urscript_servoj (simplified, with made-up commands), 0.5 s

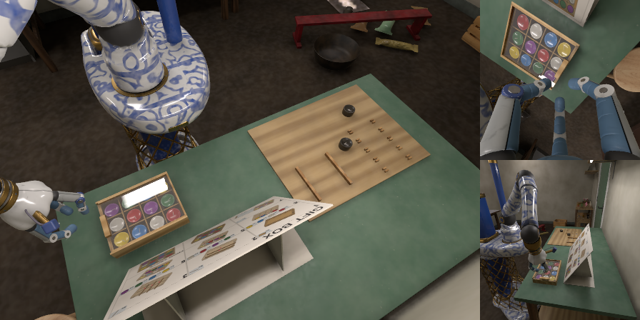R joints 17 41 -39 104 39 64 15, 381 -263 929, 0 28 -96, 0 -96 -28, 32, tips 0 -24 147, 21 12 147, -21 11 146. Torso joints 567. Base. Camera 742 -43 1511, -46 25 -85, 47 88 0
servoj([0.2981, 0.7069, -0.6780, 1.8101, 0.6777, 1.1115, 0.2560])
rq_move(198)
set_thumb([0.000, -0.024, 0.147])
set_index([0.021, 0.012, 0.147])
set_middle([-0.021, 0.011, 0.146])
set_torso([0.567])
set_base([0.000, 0.000, 0.0000])

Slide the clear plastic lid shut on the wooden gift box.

halt
